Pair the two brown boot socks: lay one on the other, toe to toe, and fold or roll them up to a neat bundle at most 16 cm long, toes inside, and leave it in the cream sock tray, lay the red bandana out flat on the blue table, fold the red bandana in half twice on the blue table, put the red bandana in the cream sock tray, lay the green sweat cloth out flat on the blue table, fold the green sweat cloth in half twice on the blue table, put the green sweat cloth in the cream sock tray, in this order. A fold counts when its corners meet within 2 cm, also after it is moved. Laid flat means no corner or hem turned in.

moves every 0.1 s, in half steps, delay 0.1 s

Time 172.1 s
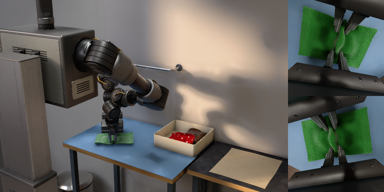C519 R457709676498595531600500506014e511629622 L456709694502598483400501494013e409599712

hold
hold
hold
R501506497498498501495 L499506503500500500496
hold
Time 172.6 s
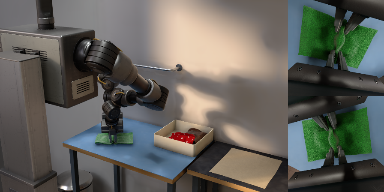C519 R457709676498595532600500506013e511629622 L456709694501599483400500494011e409599712

hold
R501488497504498498500 L497488499497498499500
R500466494508496499500 L496466495495494498500
R498440490514492498500e529478492 L491440489490488496497
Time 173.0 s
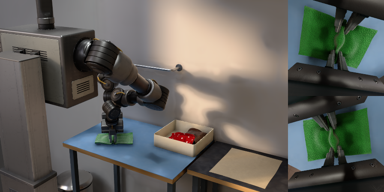C519 R457708676498595532600500507012e512629622 L456708694502598482400501493010e408599713

R493422483517486499500e538470493 L484420478487484495497
R489418474516474502500e545470483 L477416466482476494497
R487422464513466505500e550470475 L469420457479468496497
R487430460511462506500e550468470 L465430452479464496497
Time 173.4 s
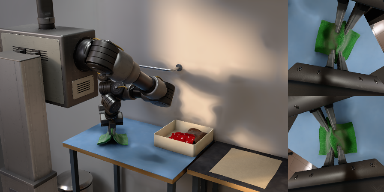C519 R456693673494590542598499518012e519624619 L453694689508596474402503481010e398591721

R486440456508458508500 L466438449480464498500
R482452451504458509500 L462450445478464500500
R480462448500458511500 L459462439480466504497
R477478445496458512500 L457478433482472510500e466514508
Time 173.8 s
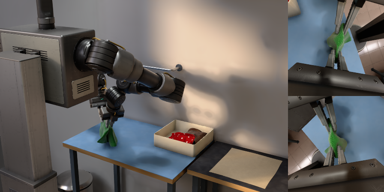C519 R453680664477587543589502545012e529618613 L446680679518591464410501457009e383590728

R473492442490460513500 L456492432484476513500e483518501
R471506441486462514500 L455504430485478517500e492522497
R471510441485460515500 L455510428485480517497e499530492
R469512441485462515500 L455512430485482517500
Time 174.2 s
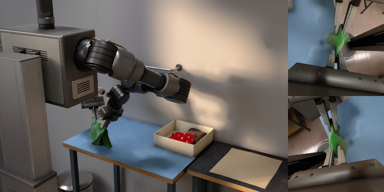C519 R447678652458586529572512568012e533617607 L437678665518589457420488441009e379593729

R468514440485462515500 L455514430486482519500
R470522443485462515500 L457520433486482519500
R475534450485464515500 L462534440485486517500
R485558469486474512504 L475558461484494513500
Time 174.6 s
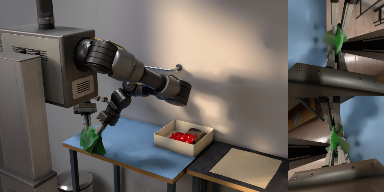C519 R441681639444582506549527583012e533619605 L428681650513586451431473433009e378601727

R495580489487482510500 L492580486485502511500e499554477
R507588506489486509500 L503586507484508509500e510544476
R514580518489488509500 L513580521484510509500e520534476
R525558533488490507500 L523560534484510509500
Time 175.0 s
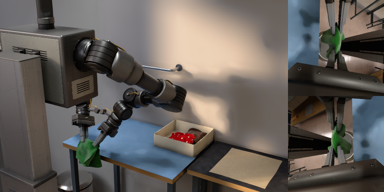C519 R439696636437577489533539586011e528625605 L425696646506581442434460437008e378612722

R535536546488490507500 L531536548484510509500
R538518555490492506500 L537516556487508505500
R539510557493494503500 L540508559491504504500
R543504560496498502500 L539506562
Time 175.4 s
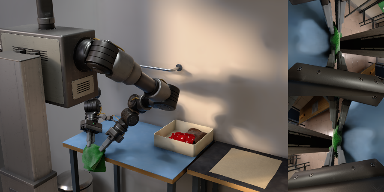C519 R445705645433571478524548584011e522625615 L431705654498574433432450446008e386614718

R545502561500500500504 L541504561499498498500
R546502563504502498500 L542500563501496497500
R547502565 L540500565503496497500
R546502563505502496500 L543500567503496497500
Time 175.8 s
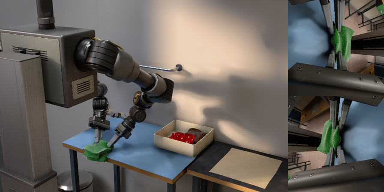C519 R454705658433570477523549584010e517621624 L440705667499573431433449447008e393612716

R545500561505502496500 L540500565503496497500
R539500551503502497500 L534500555503496497500
R529502538503502497500 L526500541503496497500
R517502519 L512502523
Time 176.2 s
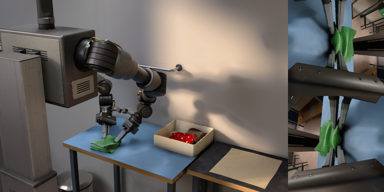C519 R463705670433572480525546585010e510616634 L449705680503574432433451444008e400610713

hold
hold
R501502497500500500500
hold
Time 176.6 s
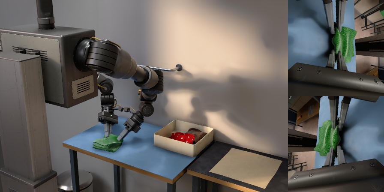C519 R465705673434573482526545585010e508615636 L450705683504574433433452443008e401610712

hold
R500502496500500500536 L498500501502500499537
hold
hold
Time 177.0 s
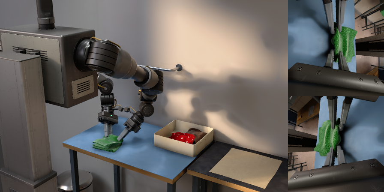C519 R465705673433572482526545585010e508615636 L450705683505574433433452443021e401610712

L499500498
hold
R500500500
R502498499 L500498500
R509486501 L499486507
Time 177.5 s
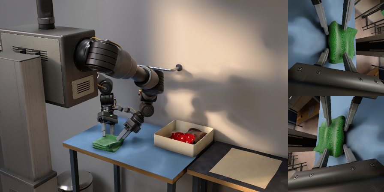C519 R465705673433572482526545585046e508616636 L450705683505575433433453442045e401610713

R513472501501502497500 L495470515
R510452494505504491500 L489450511509496496500e455458547
R503440481512508486500 L480440498518492492500e420452564
R489446470519514479500 L472448479525488487500e403466558
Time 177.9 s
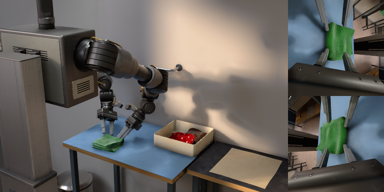C519 R467700673435574483528544586046e515613632 L449700685506576435433455441045e396605718

R471466458524516475500 L466466460531486485500e409486541
R462484455524516475500 L466484451532484484500e428500524
R460498456524518475500e521532441 L466498451532484482500
R464506461522516475500 L469508457530486483500
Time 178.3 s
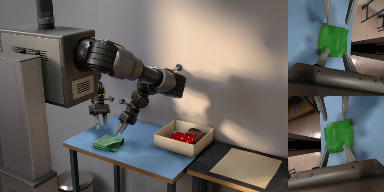C519 R463692665448586502543524587046e530614615 L443692679519587454437476427045e378601727

R469508463521514478500 L473508461527488487500
R476506473516510482500 L479506472520490490500
R484506478511508489500 L485506480515494494500
R492502490506504493500 L492504490507496497500
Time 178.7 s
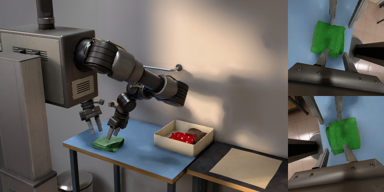C519 R456693658464591520555503584046e531620608 L437693671532591474442496418045e372605727

hold
R501500502500500500500 L500500500500500500500
hold
R500502500 L500500500
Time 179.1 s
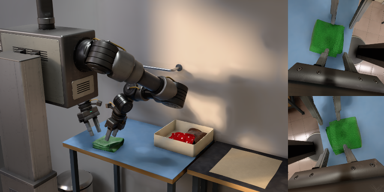C519 R455694656467591523556500583046e530621607 L436694669534591477444500417045e371607726

R502510510501500502500 L501504502501500502500
R502522521 L501508502
R505530528502500504500 L501510502503500503500
R509532527502500504500 L499512503503502503500
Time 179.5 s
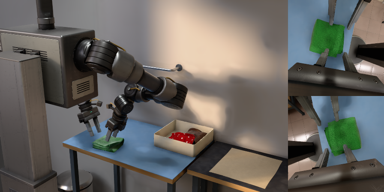C519 R455696659466591523557500583046e529622607 L436694669533592478444500417045e372607726

R514526514502500504500 L499508503502502504500
R517520499 L500504500501500502500
R518516490 L504502498501500502500
R517516489499500498500 L505504496502500504500
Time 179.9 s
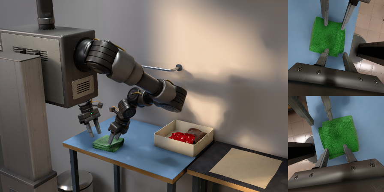C519 R458701662464590524556501583046e529625605 L436696670531593479443500418045e374607726

R514516492 L507508495504500505500
R510516494498500496500 L508510494504500505500
R508516492498500496500 L508510494504500505500
R507512495498500496500 L508510494505498507500
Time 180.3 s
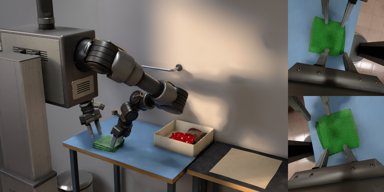C519 R461705660465591523556500583046e529626602 L438698669528594481443500418045e378608724

R505508496
hold
hold
hold
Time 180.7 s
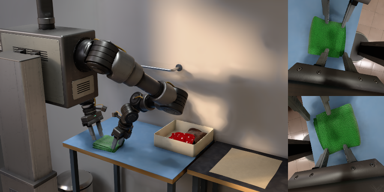C519 R462707659466591523556500583046e529626602 L439699668526595483444500417045e382608723

hold
L501506497503500503495
L504512494508500508500
L506516493511500511500
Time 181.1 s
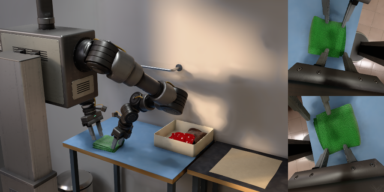C519 R462707659466591523556500583046e529626602 L439699668525595484444501417045e383608722

L505518496512500512500
L505522496511500511500
L502526495510500509500
L501528497507500506500e526510480
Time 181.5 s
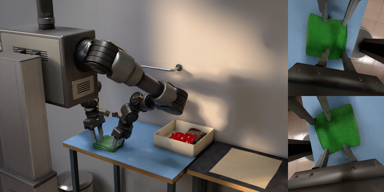C519 R462707659466591523556500583046e529626602 L440703667517598491444502417040e392610718

L499526498
L499516498
hold
hold
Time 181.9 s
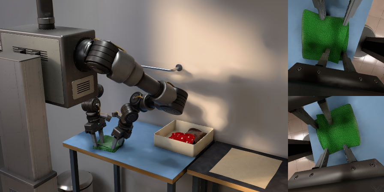C519 R462707659466591523556500583046e529626602 L440708667515599494444504417040e396612715

L504502505500500500496
L507502512
L511502517498500501496
L509502516498500501496
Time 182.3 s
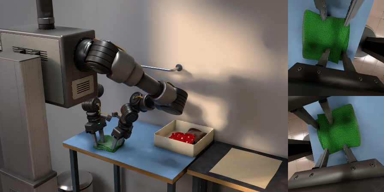C519 R462707659466591523556500583046e529626602 L441708668515599495444504418037e396611715

L506502510
L502502506500500500496
hold
L500502500500500500496
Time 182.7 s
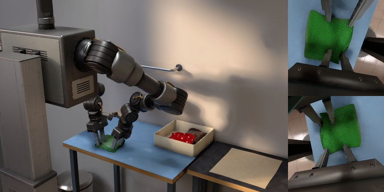C519 R462707659466591523556500583046e529626602 L442708670515599494444504418029e396611715

hold
L500504500500500500496
L499504498498500501506
L498502496494500502500
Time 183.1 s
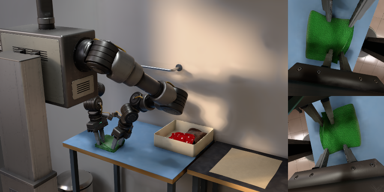C519 R462707659466591523556500583046e529626602 L442708670515599495444504417022e396611715

L497500499492502506500
L497500499490502506500
L499500498490502506500
L499500498490502506500
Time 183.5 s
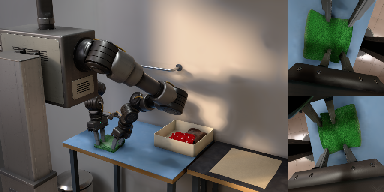C519 R462707659466591523556500583046e529626602 L442707669512599490443498418032e395610716

L497500497490502506500
L497500497490502506500
L498500496492502506500
L499500498493502505500
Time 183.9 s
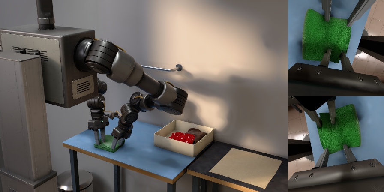C519 R462707659466591523556500583046e529626602 L442707669508598483442491419032e395610716

hold
hold
hold
L502502504498500501493
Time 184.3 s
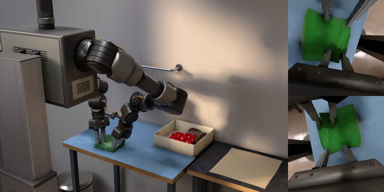C519 R462707659466591523556500583046e529626602 L442707669505598481442487420032e396609716

L505502507496500502500
L506502510495500504500
L506502510495502504493
L505500507496502502493
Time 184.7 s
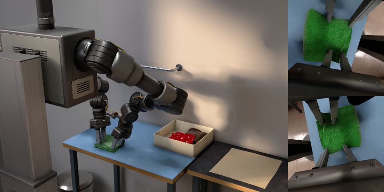C519 R462707659466591523556500583046e529626602 L443707670504598478442484420020e396609716

L502500504498500501493
L498502501498500501493
L498502501500500500495
L498502501500500500497
